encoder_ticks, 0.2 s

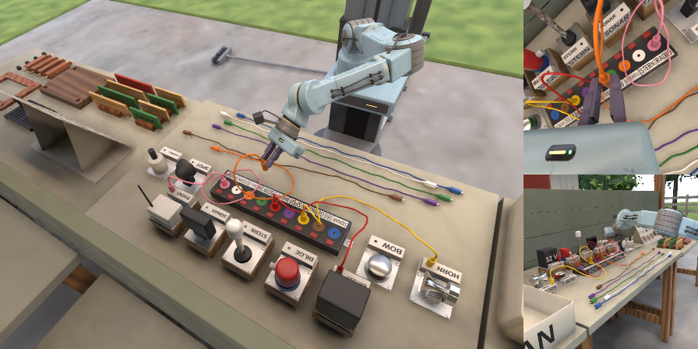R joints -40 71 -83 79 -79 -44 -9, 800 1 165, 73 -28 -62, -42 -91 -8, 13. Torso joints 448. Camera 1246 317 768, -51 -38 -77, -51 86 -9
1589,2852,1108,2945,1148,1545,1951,13,448

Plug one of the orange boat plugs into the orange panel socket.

1603,2901,1136,2971,1301,1633,1720,0,448
